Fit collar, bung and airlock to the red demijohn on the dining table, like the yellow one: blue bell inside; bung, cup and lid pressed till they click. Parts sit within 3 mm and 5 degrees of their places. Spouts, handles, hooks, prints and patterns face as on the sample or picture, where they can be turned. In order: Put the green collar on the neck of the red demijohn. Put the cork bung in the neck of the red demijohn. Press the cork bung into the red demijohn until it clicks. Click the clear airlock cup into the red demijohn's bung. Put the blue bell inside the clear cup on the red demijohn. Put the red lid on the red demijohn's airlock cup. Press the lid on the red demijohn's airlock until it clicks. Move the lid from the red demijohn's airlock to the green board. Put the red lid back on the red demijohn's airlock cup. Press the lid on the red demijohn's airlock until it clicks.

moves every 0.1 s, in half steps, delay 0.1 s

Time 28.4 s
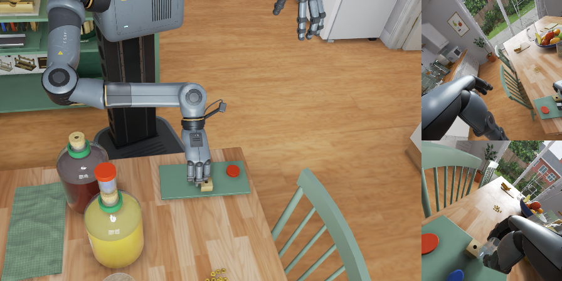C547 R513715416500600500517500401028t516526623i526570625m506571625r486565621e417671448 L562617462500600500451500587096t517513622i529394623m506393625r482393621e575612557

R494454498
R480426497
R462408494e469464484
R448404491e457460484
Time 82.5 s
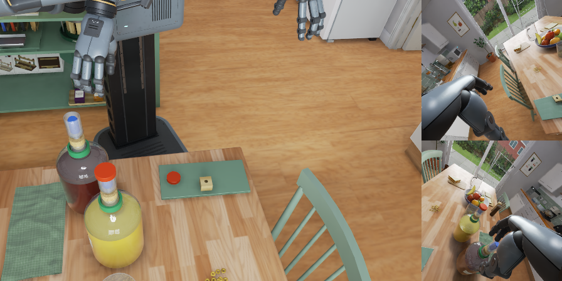C547 R456639419500600500478500402058t517511623i527586625m506584624r484585621e374619454 L562617461501600500451500587096t517513622i529394623m506393625r482393621e575612557

R576570502498488499500t500504500i500499500m500498500
R570576502501486498500t500501500
R563582502501486498500t500502500i500498500
R558586504501486498500t500499500i500498500
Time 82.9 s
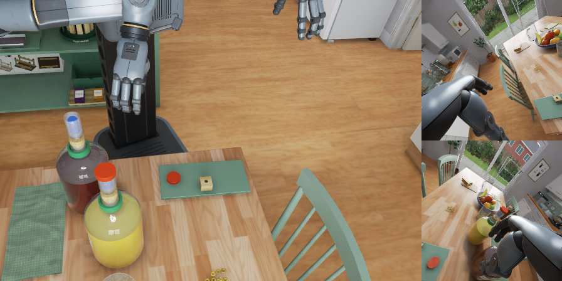C547 R473654420499600500487500401054t517513623i527584625m506583625r484583621e386624447 L562617462501600500451500587096t517513622i529394623m506393625r482393621e575612557

R552588504501486498500
R548590503499486497500e526536488
R542594503498486499500
R537598503500486500500
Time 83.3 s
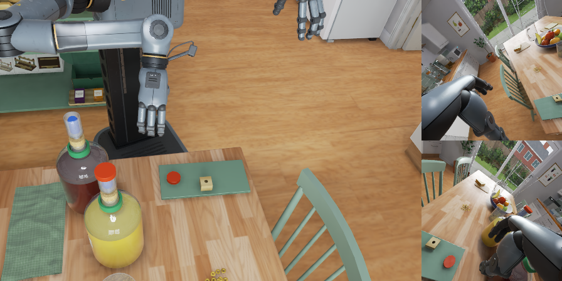C547 R485673420500600500497500400053t517512623i527582625m506582625r484582621e394632443 L562617462501600500451500587096t517513622i529394623m506393625r482393621e575612557

R532600501501486498500
R527600501501486498500
R521600501499488497500
R516602502499490497500
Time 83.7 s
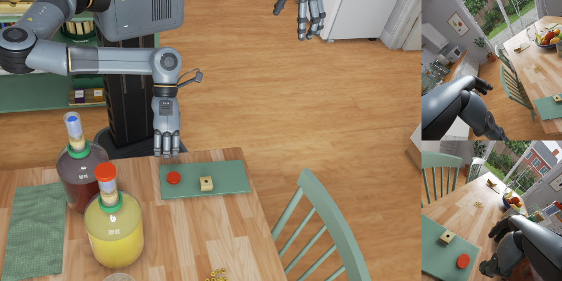C547 R493695420499600501508501400053t517512623i527582625m506582625r484582621e399643442 L562617462500600500451500587096t517513622i529394623m506393625r482393621e575612557

R512602502500492500500
R508600501500492500500
R504584500
R502562501501496498500e507524505
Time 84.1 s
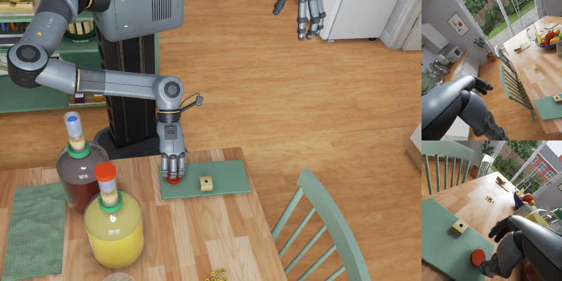C547 R496717420499600500515500401053t517512623i527582625m506582625r484582621e401654443 L562617462500600500451500587096t517513622i529394623m506393625r482393621e575612557

R500534500
hold
hold
hold
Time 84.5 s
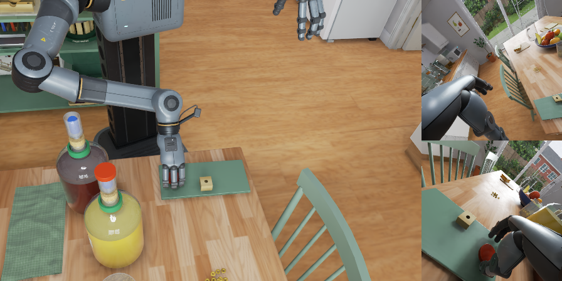C547 R496726420500600501517501401053t517512623i527582625m506582625r484582621e402657444 L562617462500600500451500587096t517513622i529394623m506393625r482393621e575612557

hold
R497502501t500502500i500498500m500498500r500498500
R497506503t500505500i500495500m500495500r500495500
R497512503m500495500
R497516501t500504500i500495500m500495500r500495500
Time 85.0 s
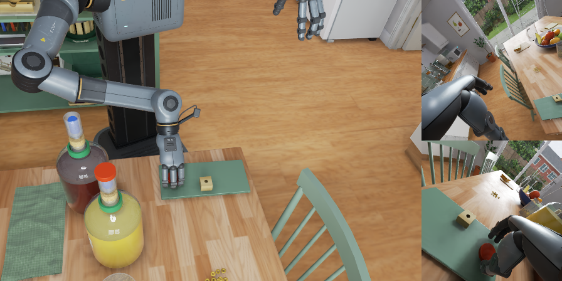C547 R496726421500600500517500401047t517515623i526579625m506579625r485579621e402657444 L562617462500600500451500587096t517513622i529394623m506393625r482393621e575612557

R497514501t500504500i500495500m500495500r500495500
R500510500i499495500m500495500r500495500
R500506500t500503500i499494500m500495500r500495500
Rt500499500i499494500m500501500r500495500
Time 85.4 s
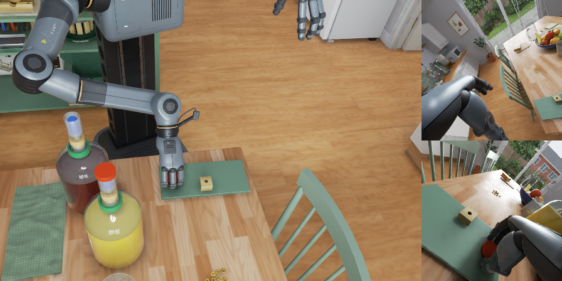C547 R495729421500600500517500401038t517519624i526573625m506574625r485573621e402659444 L562617462500600500451500587096t517513622i529394623m506393625r482393621e575612557

Ri499494500m500501500r500495500
Rt500504499i500498499m500499499r500495500
Rt500510499i500498499m500496499
Rt501513498i500496498m500496499
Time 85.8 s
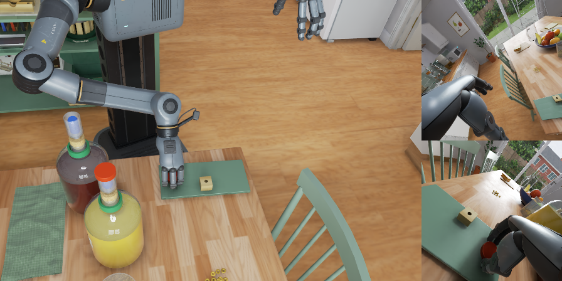C547 R495729421500600500517500401037t517518623i526570625m506573624r486567621e402659444 L562617462500600500451500587096t517513622i529394623m506393625r482393621e575612557

R498500499t501511499
R498484499i500494499m500496500
R494460498t501506500i500496500
R487432495t501506499
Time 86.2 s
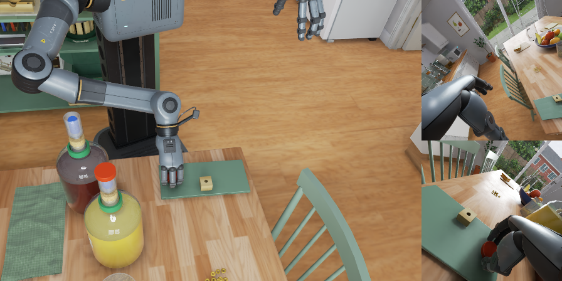C547 R495727421500600500517500401036t517520624i526571624m506573625r486566621e401658444 L562617461500600500451500587096t517513622i529394623m506393625r482393621e575612557

R477412494e470452495
R467404490m500497499e460442498
R464404489t501508499i500495499e456444503
R462406488500498500500t501509499m500496499e457448507
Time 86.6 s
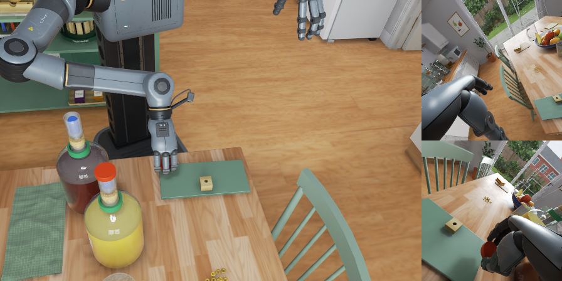C547 R489708419500600500517500401036t517519624i526571625m506573625r486566621e395649443 L562617462500600500451500587096t517513622i529394623m506393625r482393621e575612557

R460406487t501511499i500494499e453444511
R456406486
R454406485499498502500
R452408485
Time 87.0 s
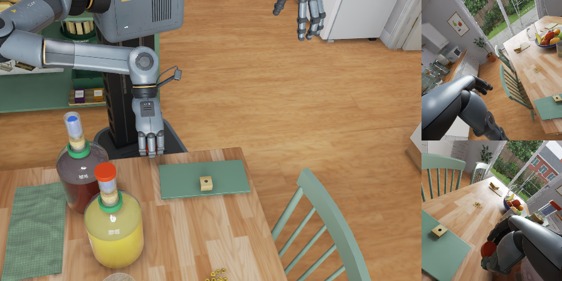C547 R480687416501600500518500402035t517520624i526571625m506573625r486566621e384637446 L562617462500600500451500587096t517513622i529394623m506393625r482393621e575612557

R451412484500498500500t500508499i500495499
R449412483t500506499i500496499
R444414484502498501500
R440416482m500497499e458454540
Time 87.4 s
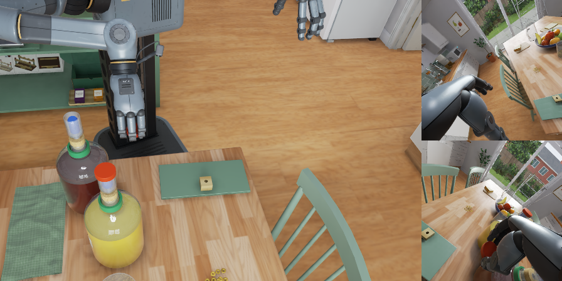C547 R469668413501600500520500402036t517519624i526571625m506573625r486566621e374627452 L562617462500600500451500587096t517513622i529394623m506393625r482393621e575612557

R439420480e459456542
R434424478
R427434477500498500500
R419450477
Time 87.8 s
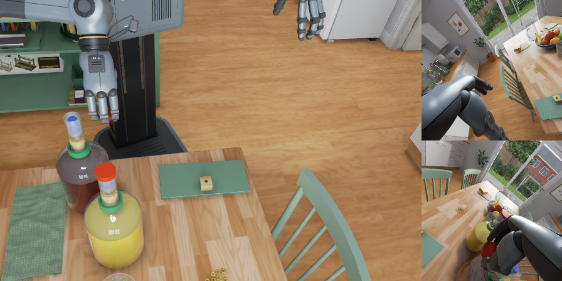C547 R455651409501600500520500402036t517519624i526570625m506573625r486566621e365618462 L562617462500600500451500587096t517513622i529394623m506393625r482393621e575612557

R415472475t501509498
R431498479t501510498i500495499m500496499
R452514485t501511498
R477514494t501510498
